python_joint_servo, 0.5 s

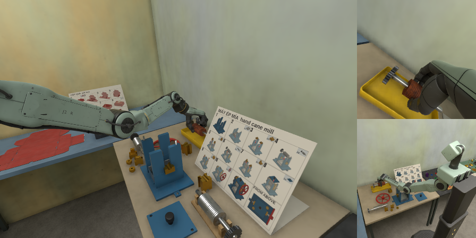R joints -24 49 46 -25 -57 36, 849 274 78, 12 -2 -99, 99 -11 12, 43, tips 19 23 149, 30 85 150, 8 85 150, -13 51 68. Torso joints 627. Base. Camera 261 -510 553, 47 79 -38, 83 -54 -10
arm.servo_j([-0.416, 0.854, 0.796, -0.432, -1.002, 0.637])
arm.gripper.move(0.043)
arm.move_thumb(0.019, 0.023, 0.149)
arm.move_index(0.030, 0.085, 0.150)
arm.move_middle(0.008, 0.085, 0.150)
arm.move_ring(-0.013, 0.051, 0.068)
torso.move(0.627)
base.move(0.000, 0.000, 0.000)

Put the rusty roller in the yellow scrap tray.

arm.servo_j([-0.416, 0.858, 0.738, -0.449, -0.952, 0.665])
arm.gripper.move(0.028)
arm.move_thumb(0.023, 0.061, 0.137)
arm.move_index(0.028, 0.066, 0.145)
arm.move_middle(0.007, 0.067, 0.143)
torso.move(0.628)
